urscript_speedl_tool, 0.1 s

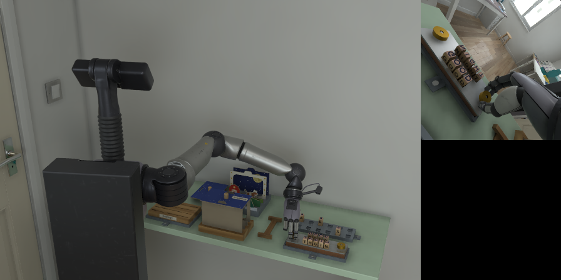R 265 874 1378, 1 100 1, -26 1 -97, 21, tips 12 22 104, 20 57 105, 5 55 106, -8 34 55. Base. Camera 917, 0 36 93, 100 1 0

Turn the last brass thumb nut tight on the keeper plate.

speedl(in_tool([-0.003, -0.006, -0.003, -0.01, 0.03, 2.03]), a=5)
rq_move(239)
set_thumb([0.005, 0.016, -0.002])
set_index([0.000, 0.000, 0.000])
set_middle([0.000, -0.011, -0.001])
set_ring([0.000, 0.000, 0.000])
set_base([0.000, 0.000, 0.00])
